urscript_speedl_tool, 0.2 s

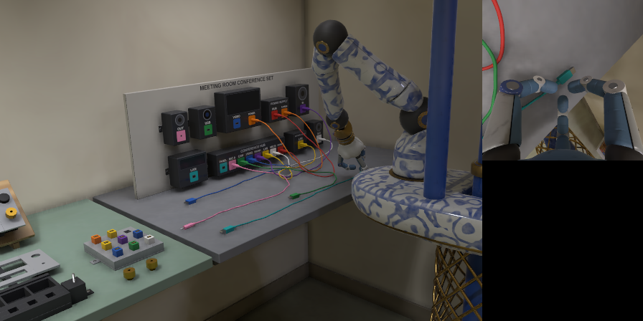R 404 491 1641, 40 81 42, 91 -29 -31, 19, tips 0 -17 132, 15 9 132, -15 9 133. Base. Camera 526, -1 26 97, 100 5 0

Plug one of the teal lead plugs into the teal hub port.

speedl(in_tool([0.004, 0.005, 0.025, -0.05, -0.03, 0.08]), a=5)
rq_move(220)
set_thumb([0.000, 0.000, 0.000])
set_index([0.000, 0.000, 0.000])
set_middle([0.000, 0.000, 0.000])
set_base([0.000, 0.000, 0.00])
